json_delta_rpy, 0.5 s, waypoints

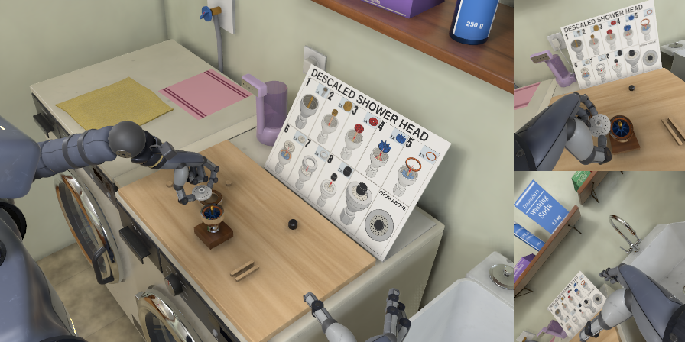R 458 -273 315, 50 86 -10, 86 -51 -7, 96, tips 15 -12 123, 21 106 124, 4 106 125, -13 107 122, -28 104 102. L 494 223 115, 11 -36 -93, -97 -23 -2, 25, tips 16 -20 106, 17 -74 108, 6 -45 64, -10 -42 58, -22 -41 53. Camera 89 -569 930, 44 63 -64, 82 -57 0

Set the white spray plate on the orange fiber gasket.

{"right": {"position": {"x": -0.1, "y": 0.1, "z": 0.0}}, "left": {"position": {"x": 1.7, "y": -34.7, "z": 1.9}, "rotation": {"roll": -2.7, "pitch": 0.6, "yaw": 2.1}, "grip": 0.10, "thumb": {"thumb_x": 0.2, "thumb_y": -3.1, "thumb_z": -0.7}, "index": {"index_x": 0.5, "index_y": 3.7, "index_z": -0.9}, "middle": {"middle_x": 0.0, "middle_y": 0.4, "middle_z": 0.2}, "ring": {"ring_x": 0.2, "ring_y": 0.1, "ring_z": 0.1}, "little": {"little_x": 0.3, "little_y": 0.0, "little_z": -0.1}}}
